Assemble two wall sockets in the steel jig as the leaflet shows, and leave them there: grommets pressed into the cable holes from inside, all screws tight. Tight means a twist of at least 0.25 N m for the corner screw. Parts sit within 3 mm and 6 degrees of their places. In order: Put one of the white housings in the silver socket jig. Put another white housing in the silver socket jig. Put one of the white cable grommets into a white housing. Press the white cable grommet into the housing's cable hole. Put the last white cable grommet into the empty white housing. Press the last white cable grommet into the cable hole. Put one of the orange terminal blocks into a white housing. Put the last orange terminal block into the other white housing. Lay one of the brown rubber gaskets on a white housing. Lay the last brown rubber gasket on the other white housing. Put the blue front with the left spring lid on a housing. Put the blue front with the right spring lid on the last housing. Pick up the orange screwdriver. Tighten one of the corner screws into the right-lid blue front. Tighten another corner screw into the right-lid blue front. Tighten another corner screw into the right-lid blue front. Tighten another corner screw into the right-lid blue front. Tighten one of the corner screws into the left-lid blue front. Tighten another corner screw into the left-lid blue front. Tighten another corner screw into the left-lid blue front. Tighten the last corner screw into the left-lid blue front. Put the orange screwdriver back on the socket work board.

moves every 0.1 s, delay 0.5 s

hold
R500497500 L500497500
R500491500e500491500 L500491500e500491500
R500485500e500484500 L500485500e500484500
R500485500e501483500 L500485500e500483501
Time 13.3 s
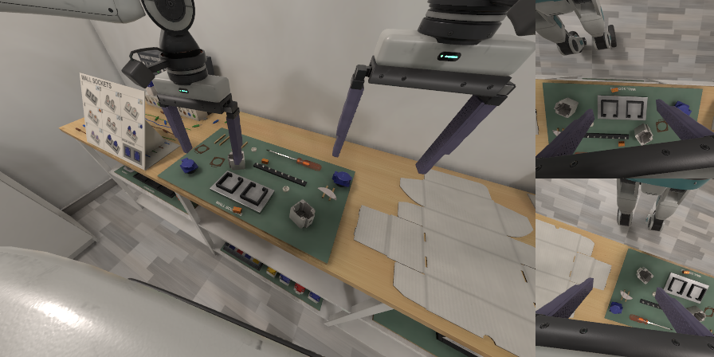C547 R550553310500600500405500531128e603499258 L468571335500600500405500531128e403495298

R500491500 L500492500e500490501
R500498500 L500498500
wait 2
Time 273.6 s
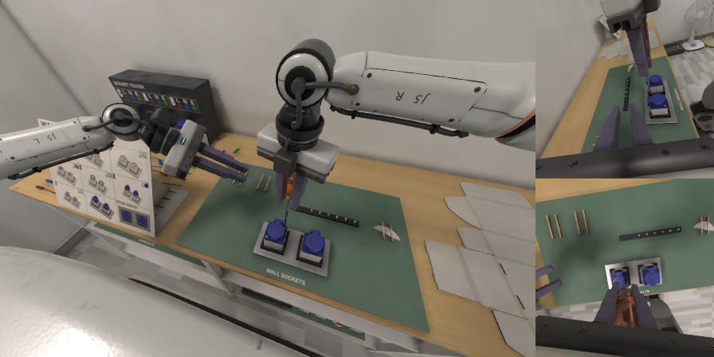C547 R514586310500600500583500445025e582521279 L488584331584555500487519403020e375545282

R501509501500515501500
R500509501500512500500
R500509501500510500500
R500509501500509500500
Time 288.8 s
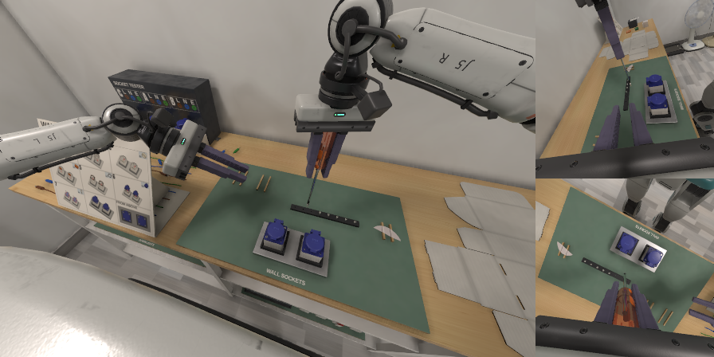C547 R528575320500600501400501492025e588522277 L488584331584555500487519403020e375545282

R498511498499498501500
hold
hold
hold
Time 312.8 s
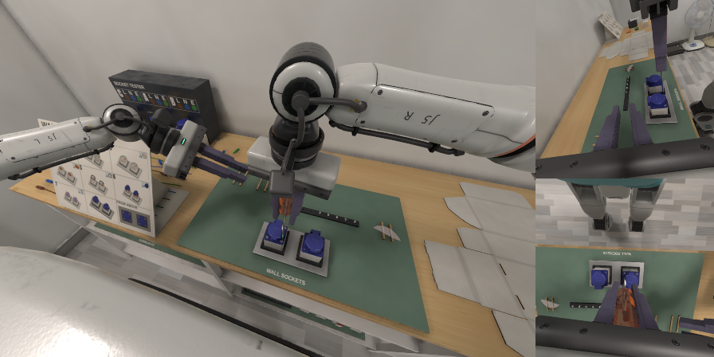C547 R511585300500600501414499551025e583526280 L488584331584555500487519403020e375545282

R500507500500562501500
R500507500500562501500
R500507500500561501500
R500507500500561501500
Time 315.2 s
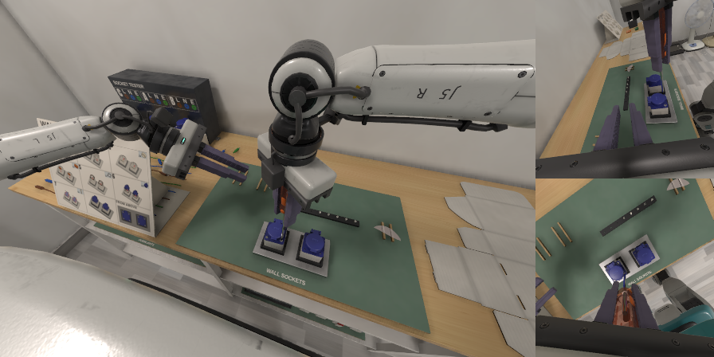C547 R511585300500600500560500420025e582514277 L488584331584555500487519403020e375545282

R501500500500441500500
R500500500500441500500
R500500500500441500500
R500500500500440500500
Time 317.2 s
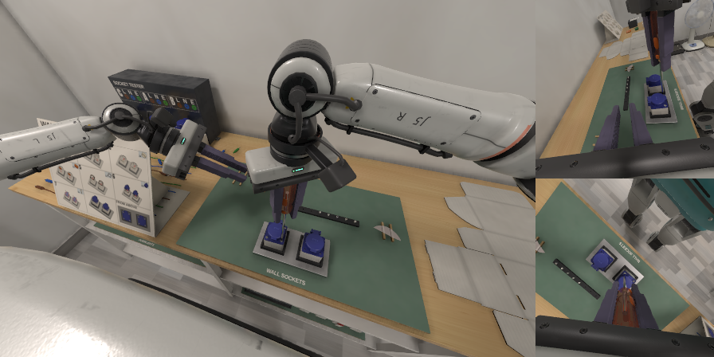C547 R511584300500600500408500461025e582530280 L488584331584555500487519403020e375545282

R501507499501561501500
R501507499501561501500
R501507500500561501500
R501507500500562501500
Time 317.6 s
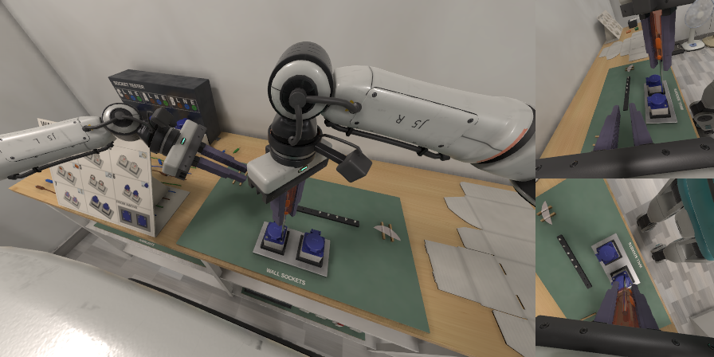C547 R511585301500600500416500447025e582531281 L488584331584555500487519403020e375545282

R501507500500562501500
R501507500500562501500e505496498
R501507500500562501500e504494498
R501507499500562501500e502498499
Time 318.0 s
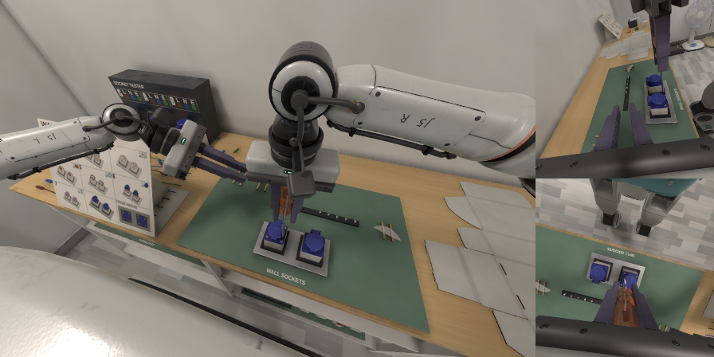C547 R511585300500600501405500530025e582529280 L488584331584555500487519403020e375545282

R500507499500561501500e503500499
R500507500500561501500e502497499
R500507500500562501500
R500507500500562501500
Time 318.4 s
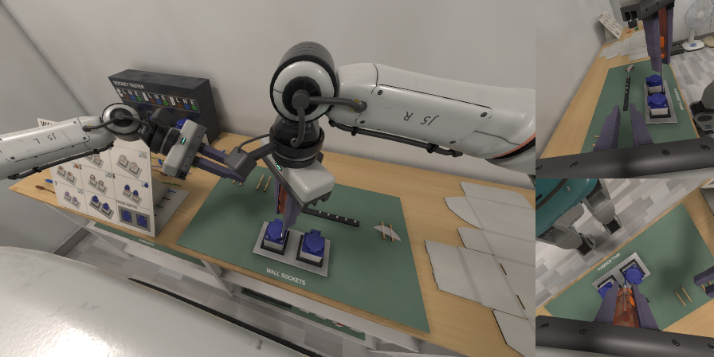C547 R511585300500600501465499594025e583527280 L488584331584555500487519403020e375545282

R500507500500561501500
R500507500500562501500
R500507500500562501500
R500507500500561501500
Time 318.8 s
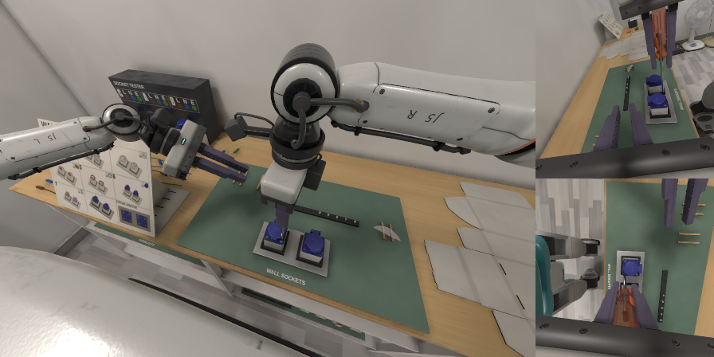C547 R511585300500600501551499586025e583525279 L488584331584555500487519403020e375545282

R500507500500561501500
R500507501500562501500
R500507501500558501500
R500507501500537501500
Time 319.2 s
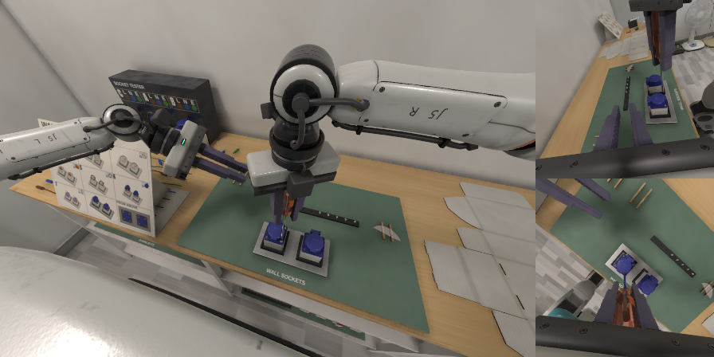C547 R511585300500600501599500513025e583522279 L488584331584555500487519403020e375545282

R501507500
R501507500500504501500
hold
hold
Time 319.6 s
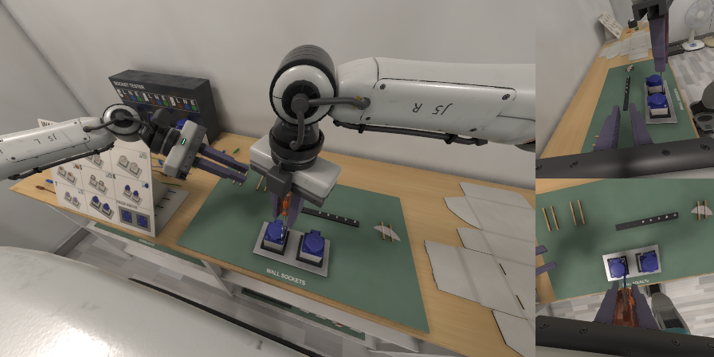C547 R511585300500600501572501431025e583519278 L488584331584555500487519403020e375545282

R499503501499501500500
R499500502499497499500
R499499501499476499500
R500499500500454500500
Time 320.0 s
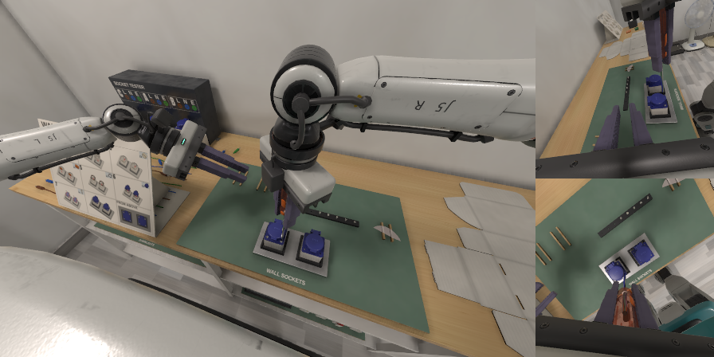C547 R511585300499600501547502412025e583518278 L488584331584555500487519403020e375545282

R501500500500443501500
R501500500500441500500
R500500500500441500500
R500500500500441500500
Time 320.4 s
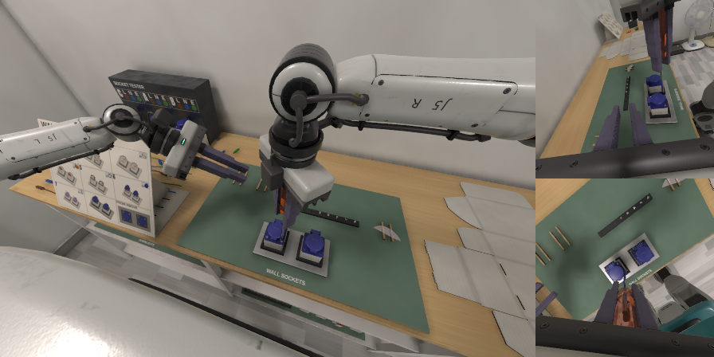C547 R511585300500600500549500413025e583518278 L488584331584555500487519403020e375545282

R500500500500440500500
R500500500500440500500
R500500500500441500500
R501500500500441500500
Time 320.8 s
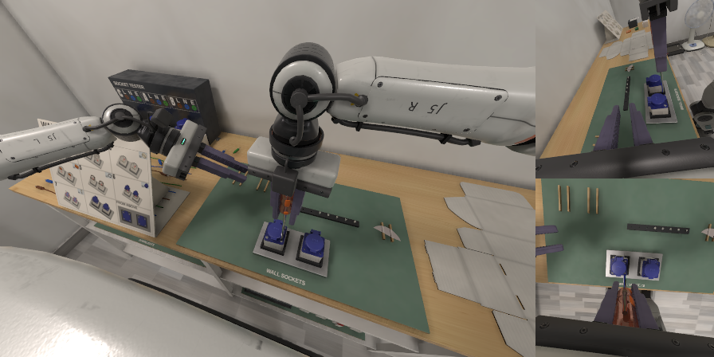C547 R511585300500600500596500473025e583521279 L488584331583555500487519403020e375545282

R500500500500440500500
R500500501500440500500
R500500501500441500500
R500500500500441500500
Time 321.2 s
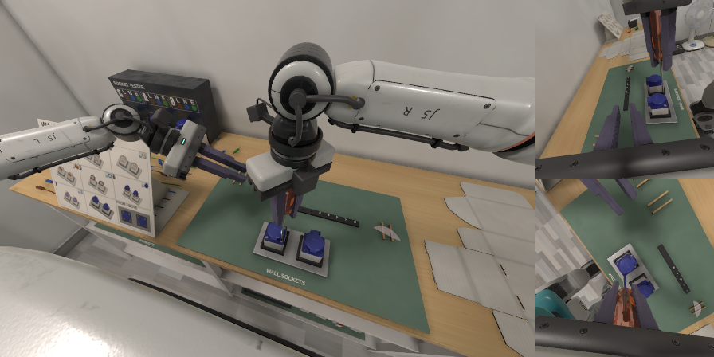C547 R511585300500600500581500558025e582525279 L488584331584555500487519403020e375545282

R500500500500441500500
R500500500500440500500
R500500500499440500500
R500500500500441500500
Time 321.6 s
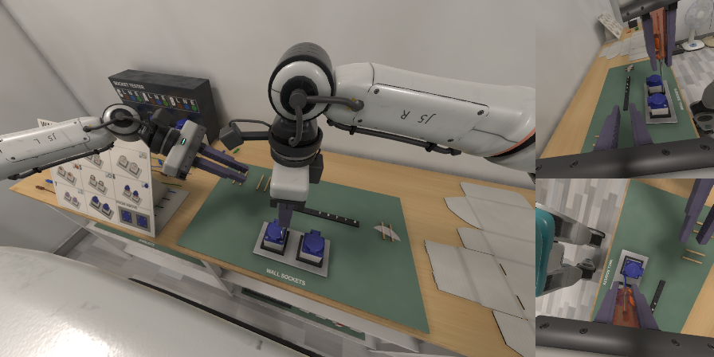C547 R511585300500600500505500600025e582527280 L488584331584555500487519403020e375545282

R499500500500441500500
R499500500500440500500e499498500
R500500500500440500500e500489499
R500500500500445500500
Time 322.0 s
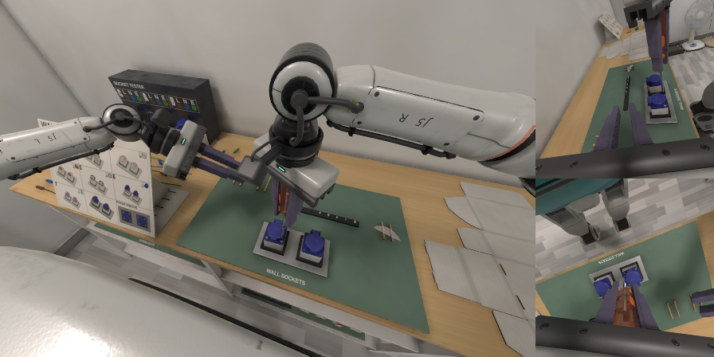C547 R511585300500600500425500566025e582530280 L488584331584555500487519403020e375545282

R500503500501466500500
R500507500500492500500
R500507500500523500500
R500507500500547500500
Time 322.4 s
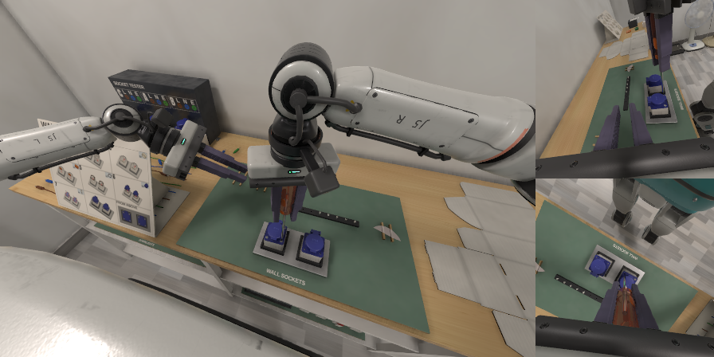C547 R511585300500600500402500482025e582530280 L488584331584555500487519403020e375545282

R501507500500558501500
R501507499501561501500
R501507499501562501500
R501507500500562501500
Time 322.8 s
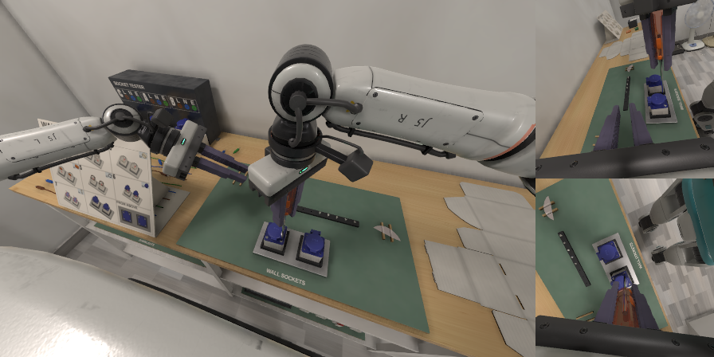C547 R511586300500600500423500436025e582529280 L488584331584555500487519403020e375545282

R501507500500562501500
R501507500500562501500e503494498
R501507500500562501500
R501507500500561501500
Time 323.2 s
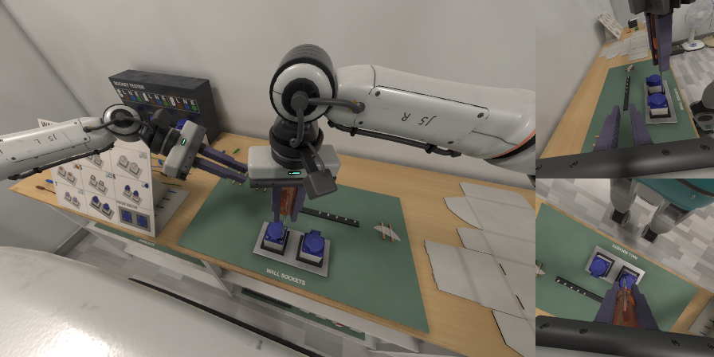C547 R511585300500600501400500508025e583527280 L488584331584555500487519403020e375545282

R500507499500561501500
R500507499500562501500
R500507500499562501500
R500507500499561501500
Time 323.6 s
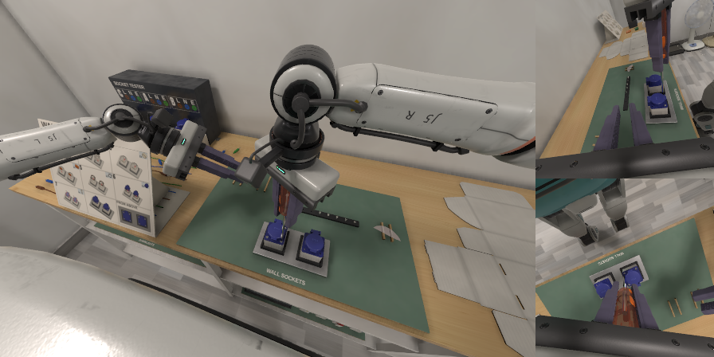C547 R511585300500600501445499583025e583525279 L488584331584555500487519403020e375545282

R500507499500561501500
R500507499500562501500
R500507500500562501500
R500507500500562501500
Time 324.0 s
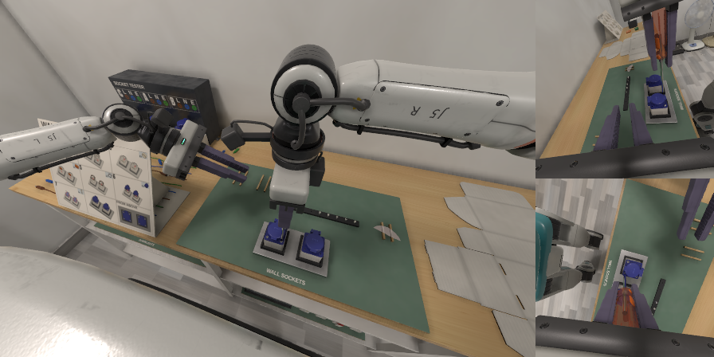C547 R511585300500600501531499595025e583522279 L488584331584555500487519403020e375545282

R500507500500561501500
R500507500500561501500
R500507500500562501500e500490497
R500507500500558501500e499490497
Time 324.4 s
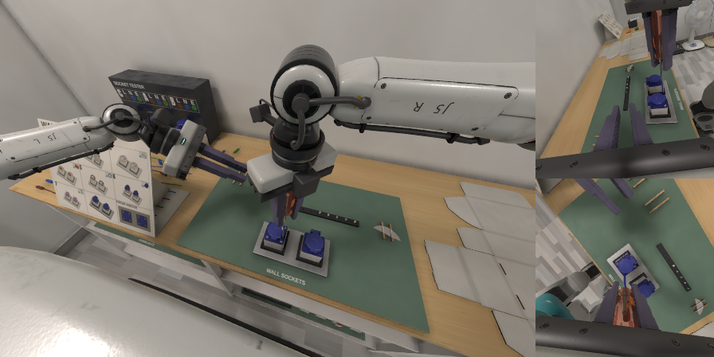C547 R511585300500600501594500535025e583519278 L488584331584555500487519403020e375545282

R500507500500537501500e501495498
hold
hold
hold
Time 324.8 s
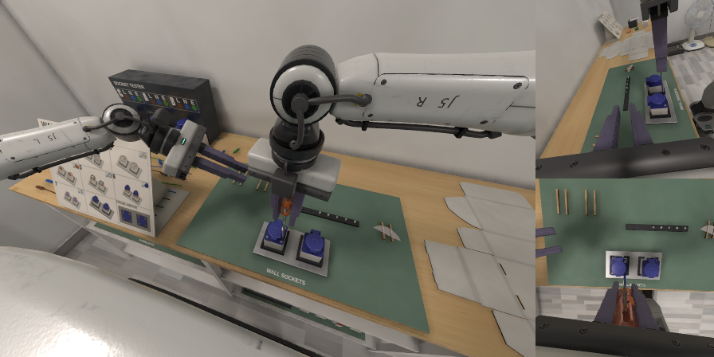C547 R511585300500600501586501449025e583515277 L488584331584555500487519403020e375545282

R500503501499502500500
R499500502499498500500
R500500501499476500500
R500499500500453500500
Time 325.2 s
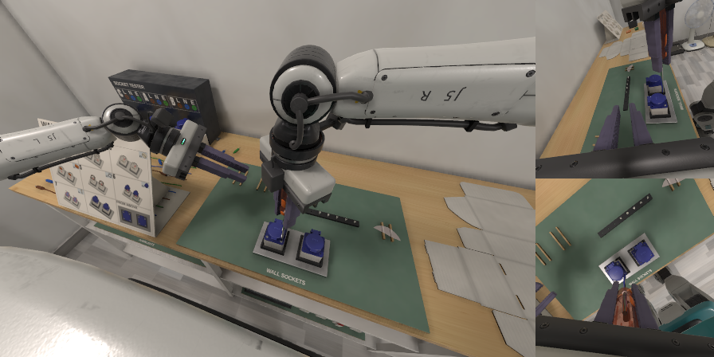C547 R511585300500600501547501412025e582511276 L488584331584555500487519403020e375545282

R500499500500443500500
R500499500500441500500
R500500500500441500500
R501500500500441500500
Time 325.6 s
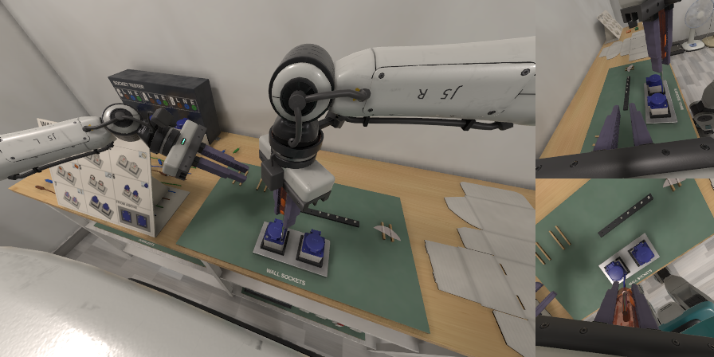C547 R511585300500600500553500415025e582512276 L488584331584555500487519403020e375545282

R501501500500441500500
R500500500500440500500
R500500500500440500500
R500500500500441500500
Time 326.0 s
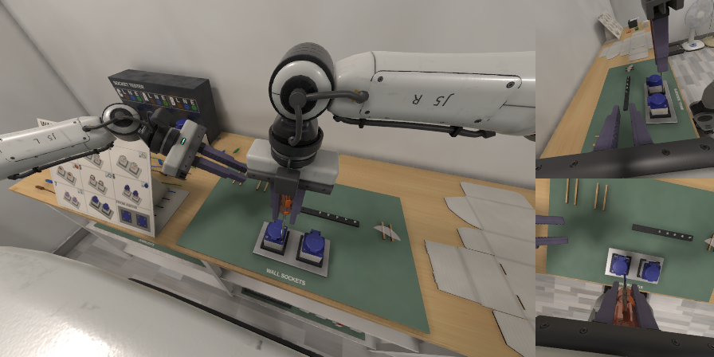C547 R511585300500600500599500484025e583516277 L488584331584555500487519403020e375545282

R500500500500441500500
R500500500500440500500
R500500501500440500500
R500500501500441500500
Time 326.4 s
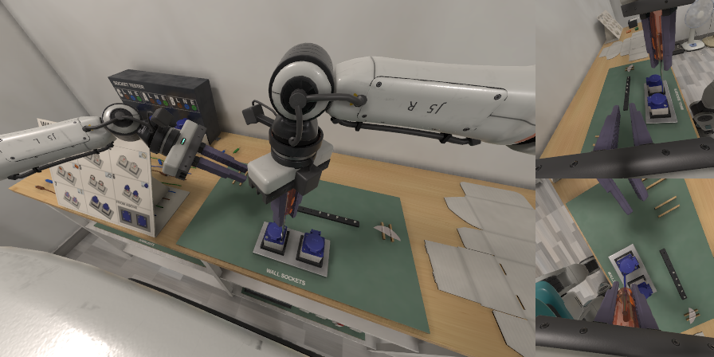C547 R511585300500600500574500567025e583521278 L488584331584555500487519403020e375545282

R500500500500441500500
R500500500500440500500
R500500500500440500500
R500500500500441500500
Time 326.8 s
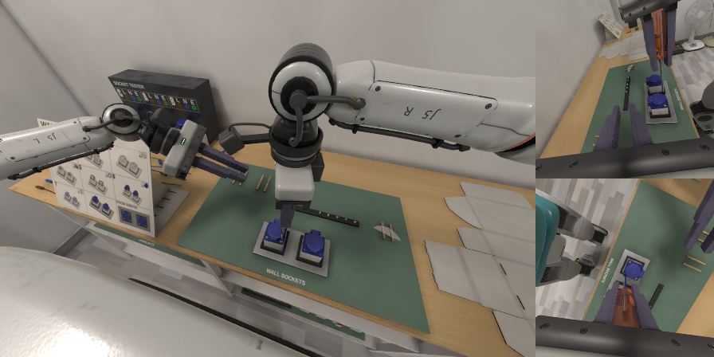C547 R511585300500600500493500600025e583524279 L488584331584555500487519403020e375545282

R500500500500441500500
R499500500500441499500
R499500500500441499500
R500500500500444500500
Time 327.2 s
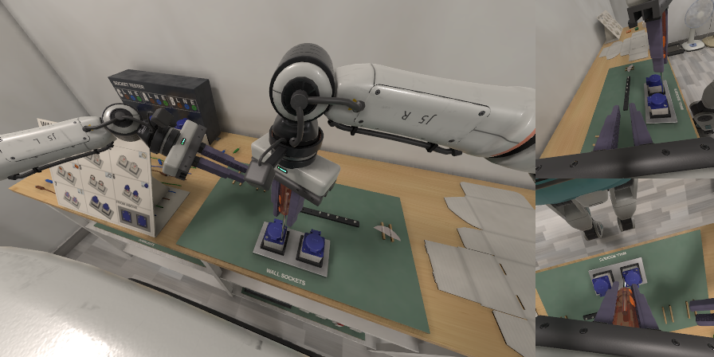C547 R511585300500600500418500557025e583527280 L488584331584555500487519403020e375545282

R500503500500465500500
R500506500500492500500
R500507500500523500500
R501507500500548500500
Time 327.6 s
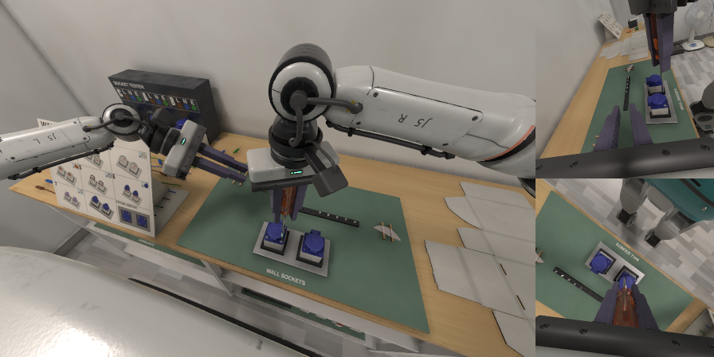C547 R511585300500600500404500472025e582529280 L488584331584555500487519403020e375545282

R501507500500559501500
R501507499500561501500
R501507499500561501500
R501507499500562501500
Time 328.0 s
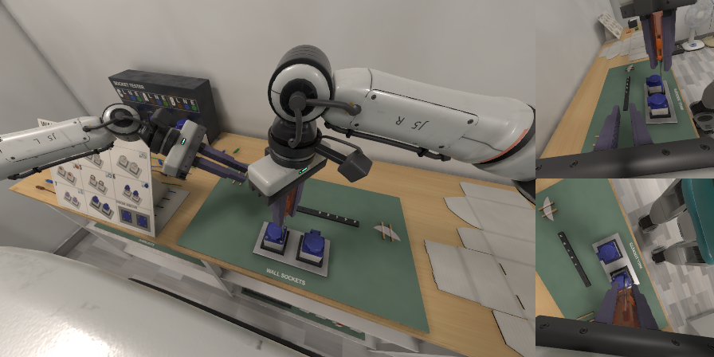C547 R511586301500600500420500440025e582531280 L488584331584555500487519403020e375545282

R501507499500562501500e505497498
R501507499500561501500e504495498
R501507499500561501500
R500507499500562501500
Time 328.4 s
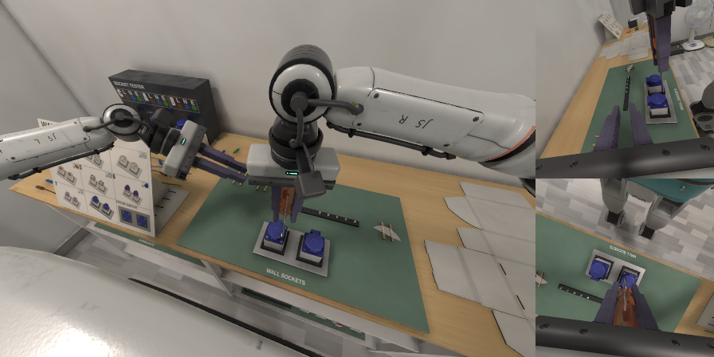C547 R511585300500600501402500519025e582529280 L488584331584555500487519403020e375545282

R500507500500562501500
R500507500499561501500
R500507500500561501500
R500507499500562501500
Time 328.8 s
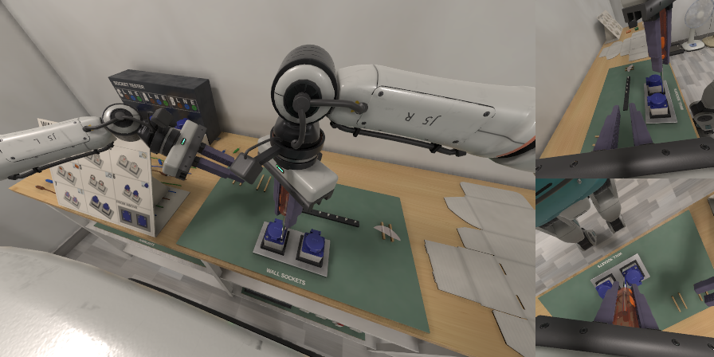C547 R511585300500600501454499589025e583527280 L488584331584555500487519403020e375545282

R500507499500562501500
R500507500500562501500
R500507500500562501500
R500507500500561501500
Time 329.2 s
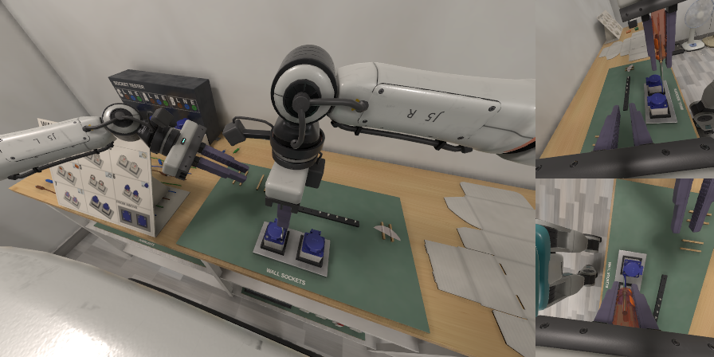C547 R511585300500600501541499591025e583525279 L488584331584555500487519403020e375545282

R500507500500561501500
R500507500500562501500
R500507501500562501500
R500507501500557501500
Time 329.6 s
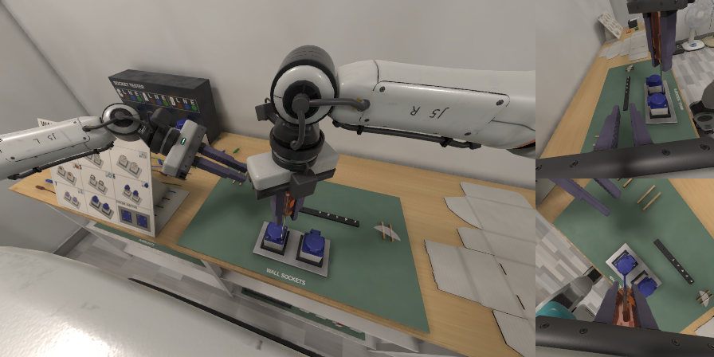C547 R511585300500600501597500524025e583522279 L488584331584555500487519403020e375545282

R501507500500537501500
R501507500
hold
R500507500500502500500
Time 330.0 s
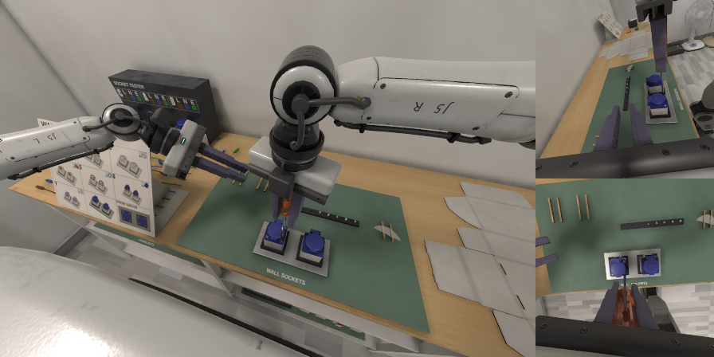C547 R511585300500600501579501439025e583519278 L488584331584555500487519403020e375545282

hold
hold
R500503501499501500500
R500500502499497500500
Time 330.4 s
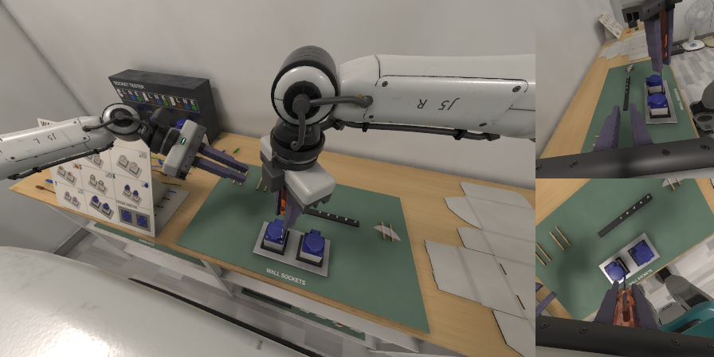C547 R511586300499600502547502412025e583516277 L488584331584555500487519403020e375545282

R500499501499478499500
R500499500500457500500
R500500500500446500500
R500500500500444500500
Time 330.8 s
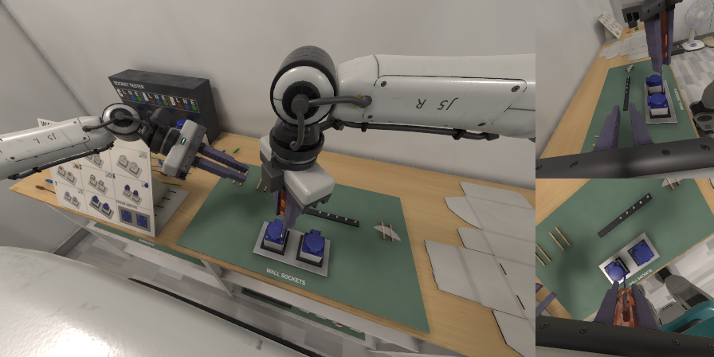C547 R511585300500600501547501412025e583516277 L488584331584555500487519403020e375545282

R500500500500444500500
R500500500500445500500
R501500500500445500500
R500500500500444500500
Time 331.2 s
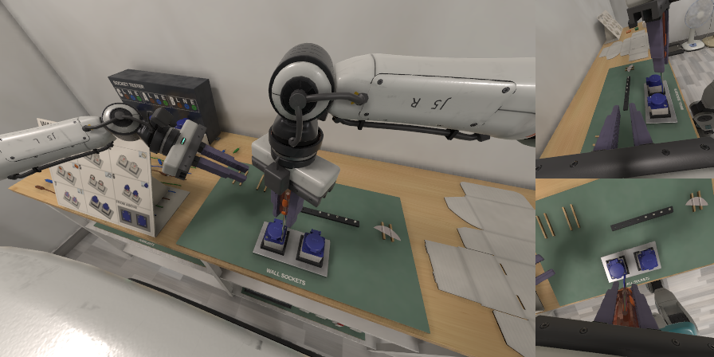C547 R511585300500600500580500440025e583518278 L488584331584555500487519403020e375545282

R500500500500444500500
R500500500500444500500
R501500501500444501500
R501500500500444500500
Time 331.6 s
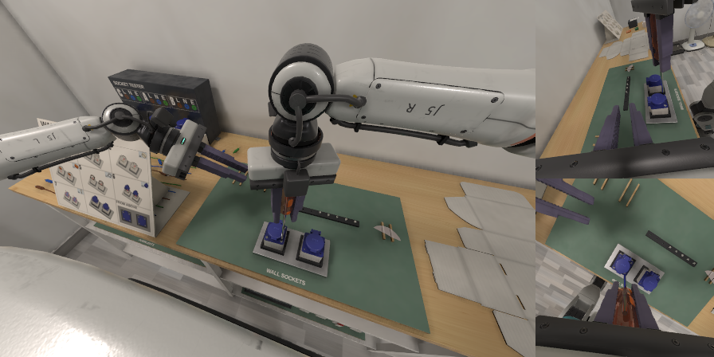C547 R511585300500600500598500520025e583522279 L488584331584555500487519403020e375545282

R500500500500445500500
R499500501500445500500
R500500501500444500500
R500500500500448500500
